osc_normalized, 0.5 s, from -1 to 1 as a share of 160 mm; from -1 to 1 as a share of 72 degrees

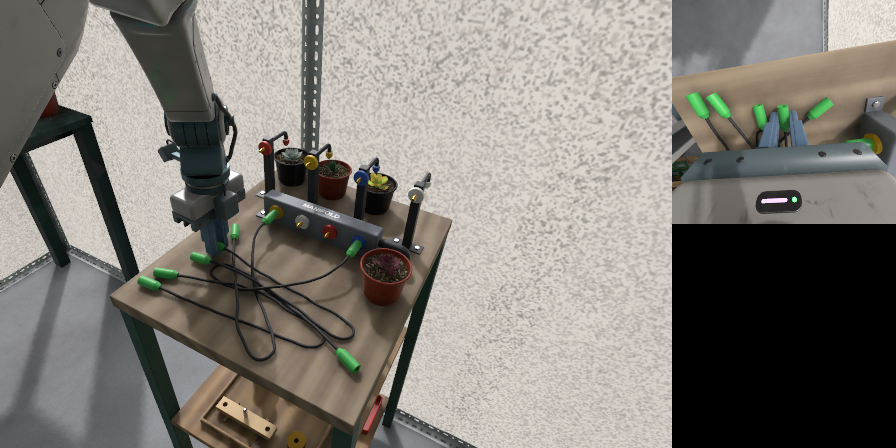R 611 79 20, 1 1 -100, 95 -31 1, 14. Camera 136 -206 477, 78 14 -61, 22 -97 6

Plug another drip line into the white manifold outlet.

[0.044, -0.289, 0.342, 0.016, -0.011, -0.509, 1.00]
